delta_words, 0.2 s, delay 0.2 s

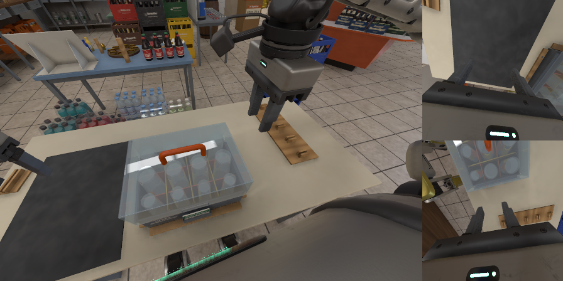R 98 191 220, 0 100 0, -26 0 97, 40. L -423 290 138, 0 100 0, 96 0 26, 84. Base. Head -19 50. Camera 461, 0 77 64, 100 0 0

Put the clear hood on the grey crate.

R right 4 up 2 tipaway 0 L right 0 tipaway 0 B500500500
